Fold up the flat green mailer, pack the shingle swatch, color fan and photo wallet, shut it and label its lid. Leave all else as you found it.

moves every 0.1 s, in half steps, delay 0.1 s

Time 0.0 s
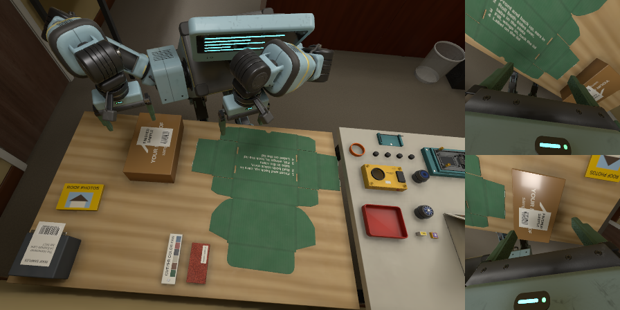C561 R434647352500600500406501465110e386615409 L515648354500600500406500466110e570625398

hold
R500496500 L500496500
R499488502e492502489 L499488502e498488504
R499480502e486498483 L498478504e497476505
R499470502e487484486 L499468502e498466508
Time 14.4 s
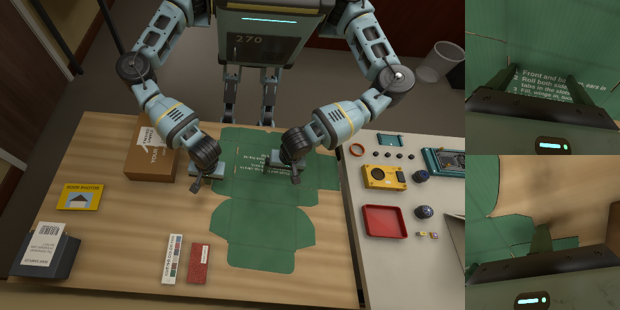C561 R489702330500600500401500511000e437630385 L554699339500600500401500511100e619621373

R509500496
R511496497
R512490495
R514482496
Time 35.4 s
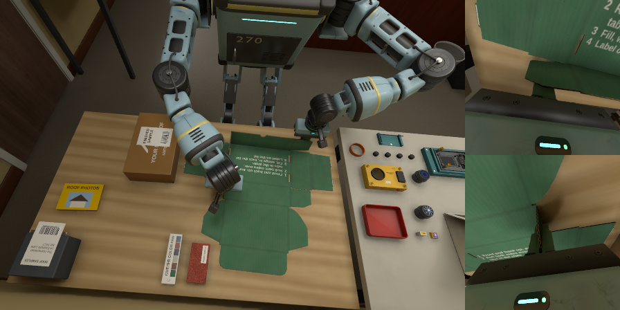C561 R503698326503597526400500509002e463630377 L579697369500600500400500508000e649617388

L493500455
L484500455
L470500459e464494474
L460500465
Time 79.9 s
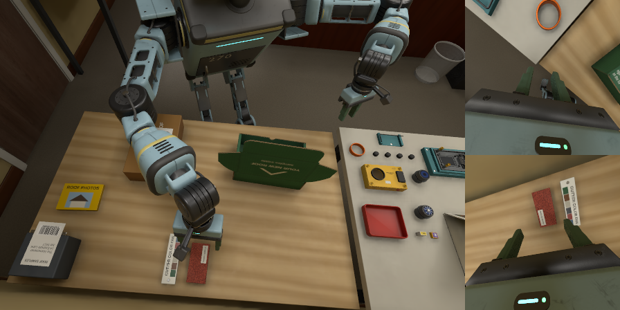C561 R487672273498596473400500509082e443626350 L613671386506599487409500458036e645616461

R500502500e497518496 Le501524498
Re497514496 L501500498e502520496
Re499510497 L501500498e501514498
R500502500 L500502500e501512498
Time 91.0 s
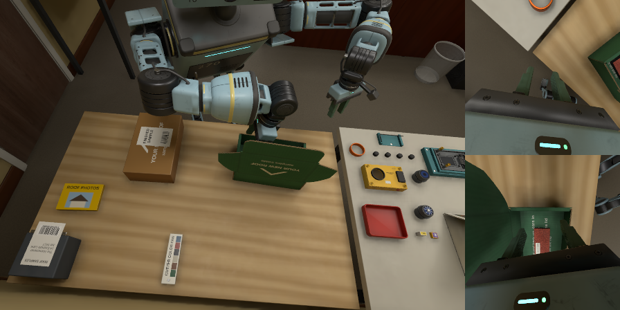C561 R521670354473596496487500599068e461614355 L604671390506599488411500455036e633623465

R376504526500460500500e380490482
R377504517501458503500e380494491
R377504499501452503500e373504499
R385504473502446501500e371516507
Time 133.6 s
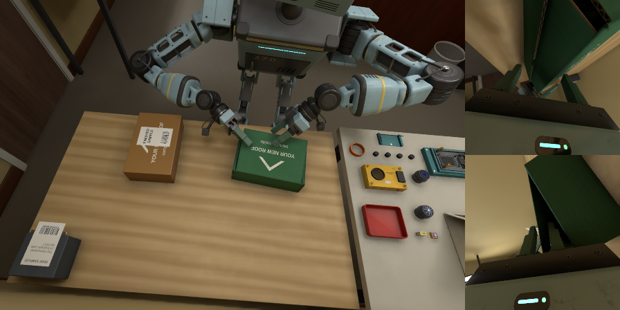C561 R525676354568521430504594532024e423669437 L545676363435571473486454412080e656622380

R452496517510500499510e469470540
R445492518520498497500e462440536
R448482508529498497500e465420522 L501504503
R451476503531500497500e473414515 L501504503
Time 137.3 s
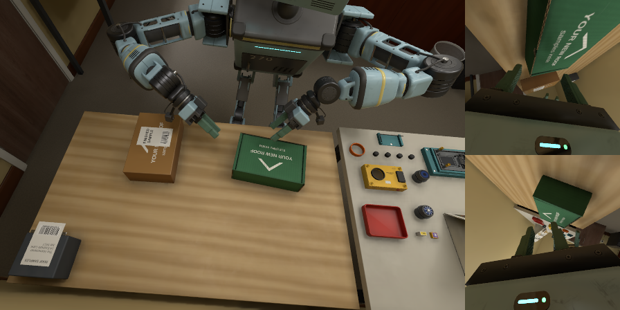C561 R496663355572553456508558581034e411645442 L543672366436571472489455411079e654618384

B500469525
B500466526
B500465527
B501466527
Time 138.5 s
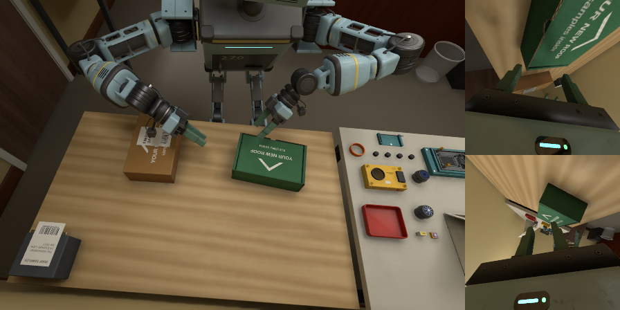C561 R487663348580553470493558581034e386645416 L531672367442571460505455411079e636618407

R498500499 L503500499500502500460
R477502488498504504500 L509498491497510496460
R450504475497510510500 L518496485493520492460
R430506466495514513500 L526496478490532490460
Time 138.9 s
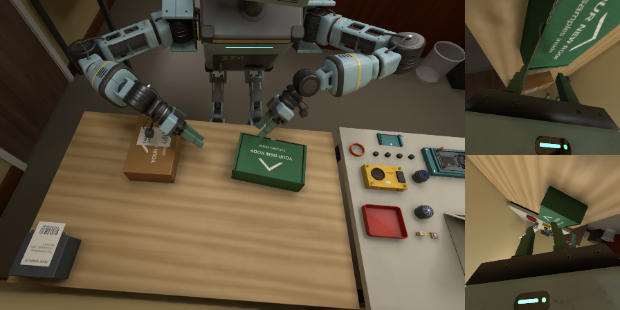C561 R485663347579553469493558581034e386644417 L532672367442572462502454411057e637618407

R416506461494516515500 L532494474486538488460
R409508455496518516500 L534494471485542485472e517530507
R402508451495520518500 L538494468486546483500e516554500
R394510449494522519500 L542496466485550482500e509550496
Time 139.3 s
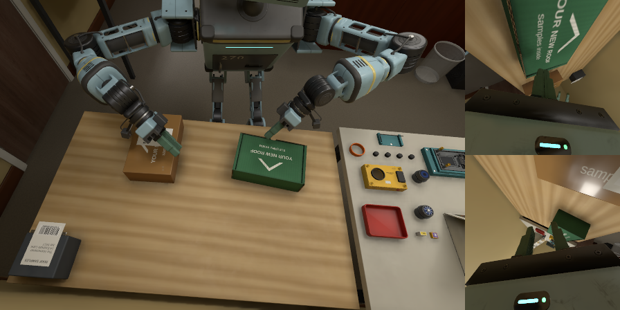C561 R465664338566561457497560580034e383643423 L539671360439575473470447421000e640620410

R387510445493524521500 L545494463483552481500
R379508443493524521500 L548494462483556481500
R377508442493524521500 L549494461482556479500
R377510442492524523500 L549494461481556481500
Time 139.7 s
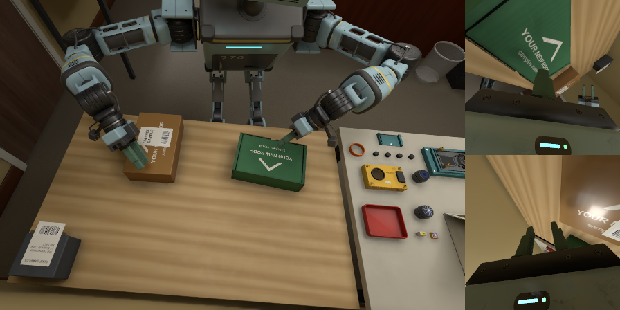C561 R439666326547568444500564577034e381641427 L550669352442580488436445446000e641628408

R376510443492524523500e500496500 L551494462481556481500
R376508443493526521500e503494490 L552496460482556479500
R377506442493526521500e507496483 L550494459482556479500e467490477
R379508443492524523500 L546494461483552481500e470486479
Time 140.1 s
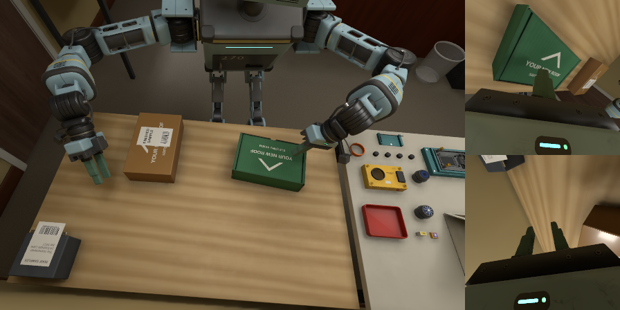C561 R415668316527570435503567574034e381641426 L559668344450586498415450481000e636629404

R379506445492524523500 L537494470487540486500
R386508449493524521500 L526500482492528489500
R409504457493518517500 L512498491494514494500
R438504471496512511500
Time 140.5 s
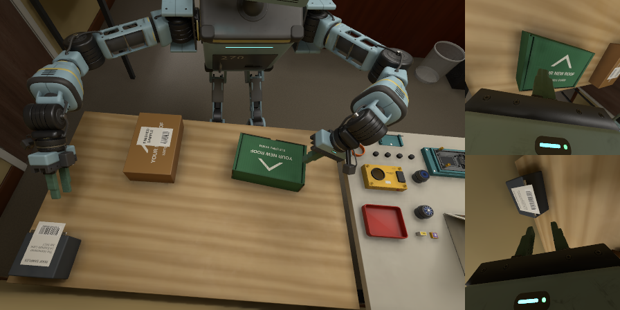C561 R385670304501569428504572569034e383641421 L567667338460591504410459514000e630627400

R469500485 L503500499
R494498494499502502500
hold
hold
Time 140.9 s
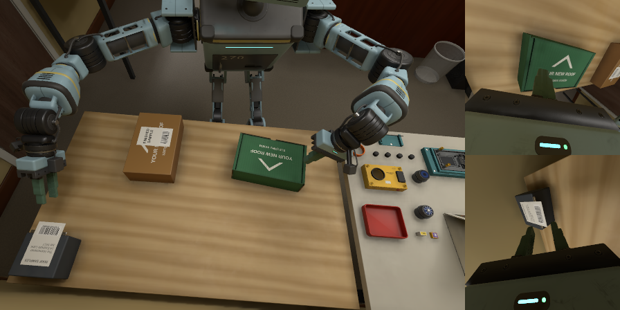C561 R379670301496569427504573569034e385641418 L568667337460591503410460515000e630627400

hold
R501518489495500502500
R504538477490500501500
R504550463489500499500
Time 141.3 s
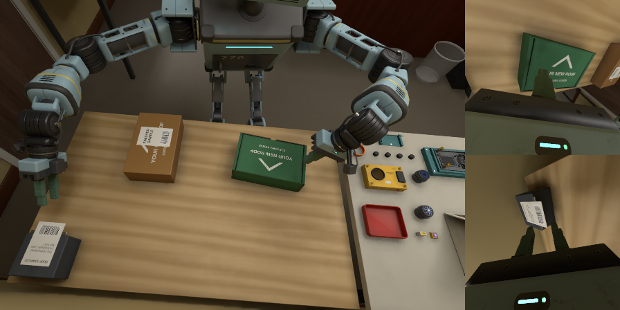C561 R380673300496567426503574567034e385642418 L568667337460591503410460515000e630627400

R503548456489500499500
R502536455493500501500
R501522457
R500510463
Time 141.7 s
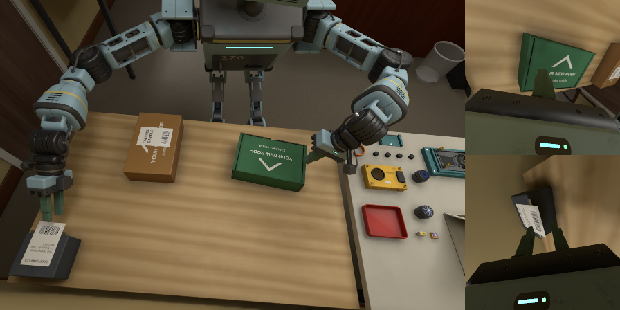C561 R380682290496562422503578562034e389647412 L568667337460592503410460515000e630627400

R499504472498500499500
R499500486
hold
hold
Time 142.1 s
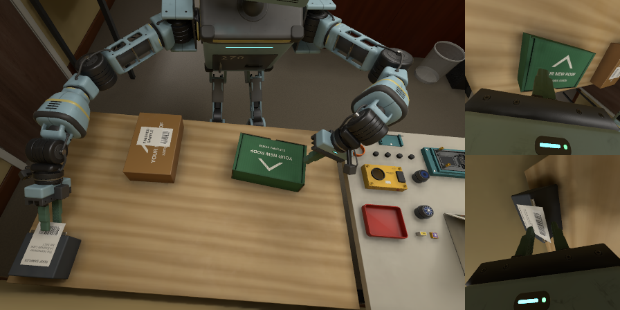C561 R380683286496562421503579561034e395648405 L568667337460592503410460515000e630627400

R500500500500500500466
R500500500
hold
hold
hold
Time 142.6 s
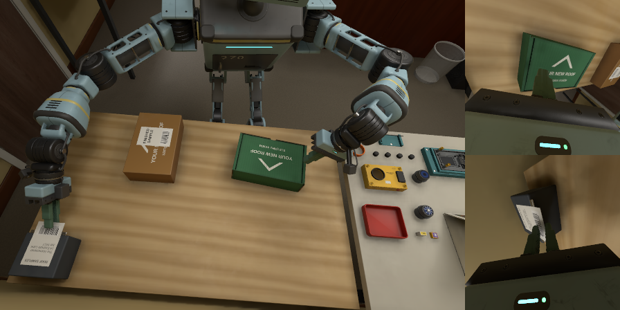C561 R380682286496562421503579562005e394648406 L568667338460591503410460515000e630627400

hold
R498518499504500500500
hold
hold
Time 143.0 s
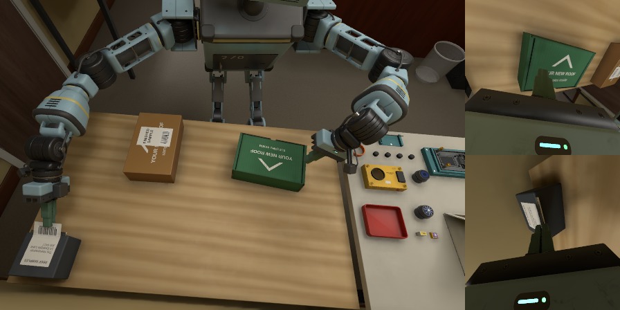C561 R380680286496560420503580559001e394648406 L568667338460591503410460515000e630627400

R498508504
R501492507
R500464516 L498500499
R502436526
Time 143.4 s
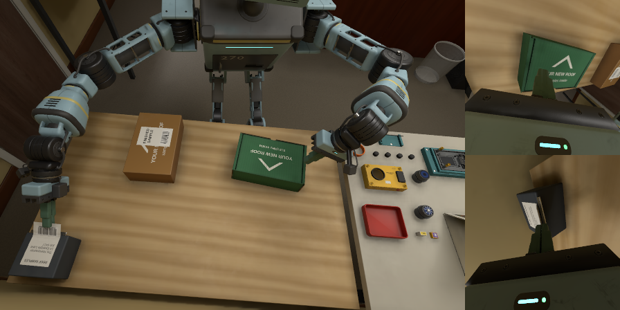C561 R380680285496560420503580560001e394647406 L568667337460591503410460515000e630627400

R506420531e479464522
R519426528
R544444533
R571460541502502501500
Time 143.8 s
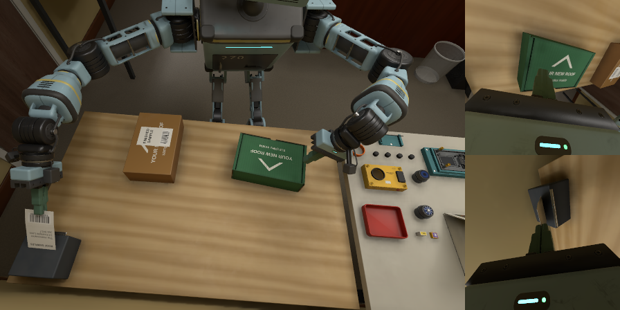C561 R382664291496561421503579561000e389641411 L568667337460591503410460515000e630627400

R591480545
R601492544500502500500
R604502543
R606502544500502500500
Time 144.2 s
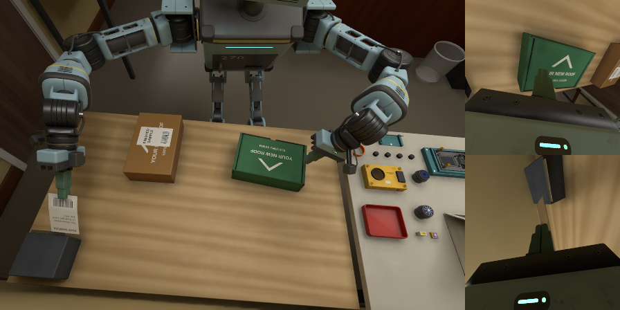C561 R400658300494561421504579561000e385639417 L568667337460591503410460515000e630627400

R606500544500504500500e503494495
R606498544
R606498544501502498500
R604500543501502498500
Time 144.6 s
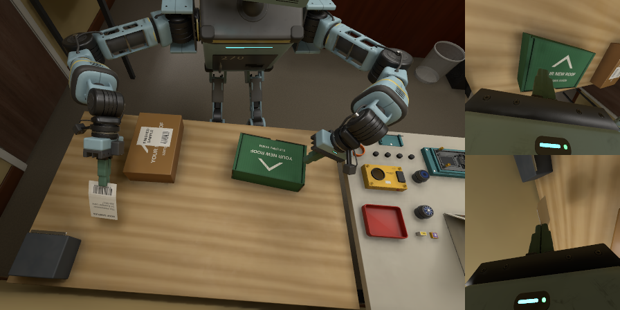C561 R424658310493561421505579561000e386639417 L568667337460591503410460515000e630627400

R606500544502502501500
R606500544502502501500
R606500544500504500500e542496448
R604500543e548492446
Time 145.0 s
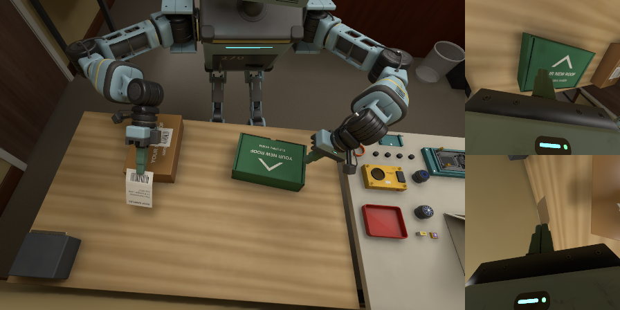C561 R444658318492561422506579561000e391639408 L568667337460592503410460515000e630627400

R604498543500502500500e557492442
R604500543503502499500e568494439
R606500544503502499500e577490439
R604498543500504500500
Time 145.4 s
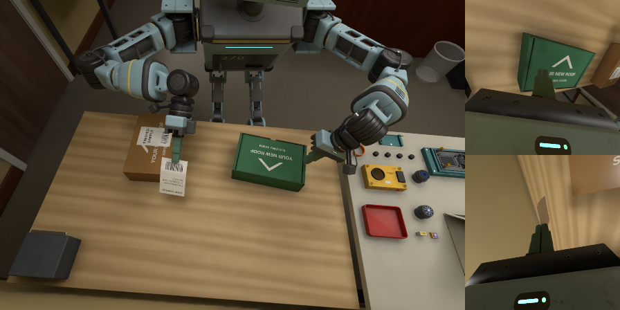C561 R470658328490562422508579561000e403638395 L568667337460592503410460515000e630627400

R605500546e592484445
R606500544e596456454
R606498544500502500500e602422464
R605498546e607404479
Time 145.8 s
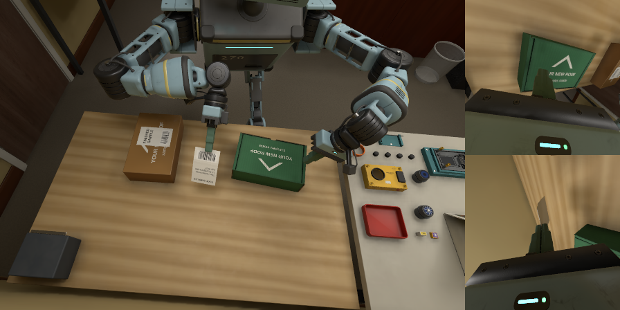C561 R491658337489561422509579561000e423632383 L568667337460592503410460515000e630627400

R605498546503502499500e616402493
R604500543503504499500e616422500
R604500543e621444507
R602500542500502500500e617462511
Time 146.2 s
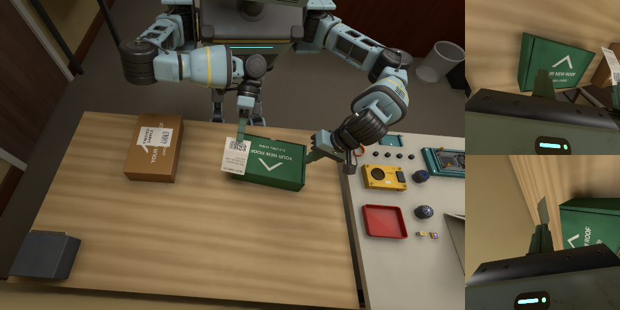C561 R516657347486561422510579561000e448613380 L568667337460592503410460515000e630627400

R597508528e603486511
R586516510
R568520496
R549518490
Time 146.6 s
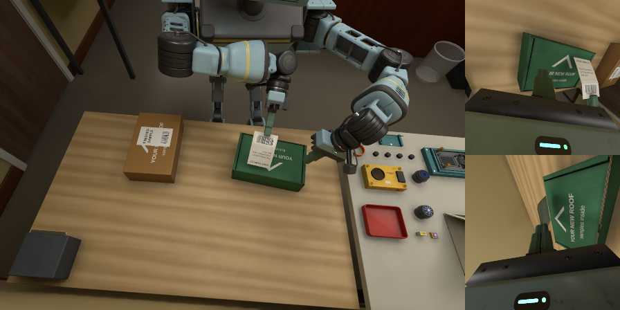C561 R538659353485561422511579560000e471609382 L568667337460591503410460515000e630627400

R524510493
R508504498
hold
hold
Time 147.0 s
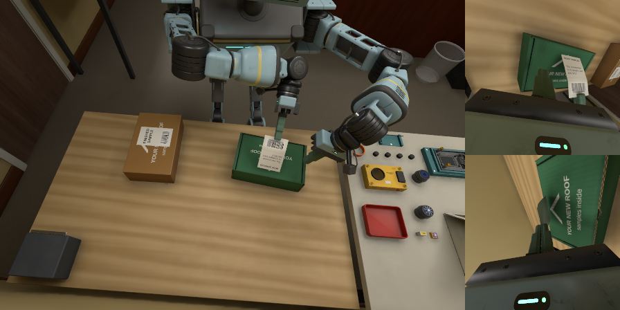C561 R544661351485561422511579560000e477611383 L568667337460591503410460515000e630627400

hold
R499514502 L484504500500502500500
R499530506 L463508500
R502538513 L444514499501504498500
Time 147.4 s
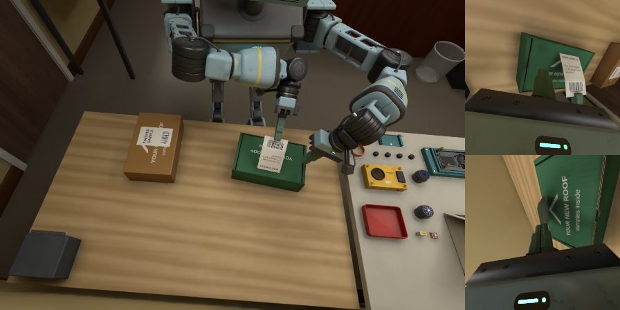C561 R544662351486561422511579560000e477612382 L567667337460591503410460515000e630627400

R504538518 L432516499
R503540520 L428518499500504500500
R503540520 L428518497
R503538515 L436524499499502502500
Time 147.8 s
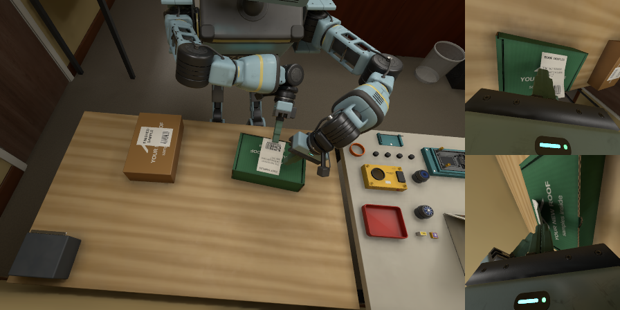C561 R545672355486561422511579560000e480616382 L551671337460592505410460518000e622628395

R502534513 L447530501499502502500e468506483
R502528508 L468532501500502500500
R502520508 L484530500
R503510504 L495526502
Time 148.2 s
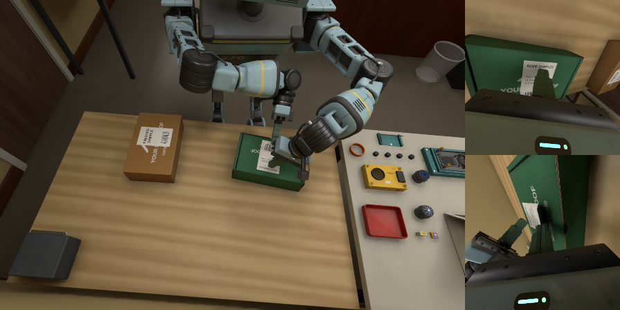C561 R545678357486561422511579560000e482620381 L541677337460592505410460519000e615630391

R501508503503500499514 L499522502
hold
L503506499
R500498500502500501500
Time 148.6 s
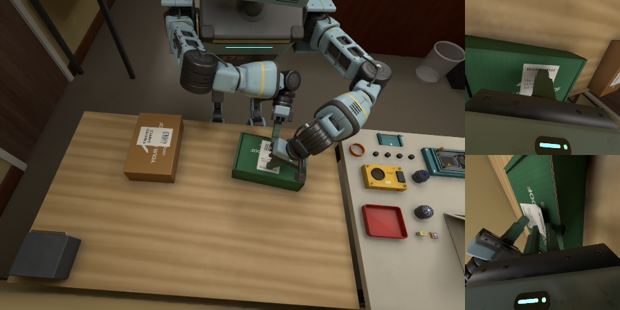C561 R545680358486561422511579560014e482621381 L541680338460591505410460519000e615632391

R501498503
R504490518
R500482537503500499540e509466512
R475470541507500499540e488436514
